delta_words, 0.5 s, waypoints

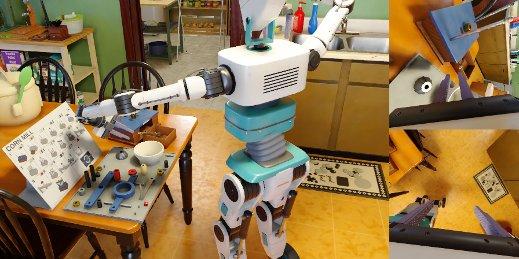R 392 517 1828, 0 100 0, 86 0 51, 128. L -337 869 1520, 59 67 45, 53 -74 40, 25. Base. Camera 1732, -1 49 87, 100 3 0

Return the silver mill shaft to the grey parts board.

R right 0 L right 10 up 6 away 14 tipaway 10 ccw 8 tipright 11 B500500500
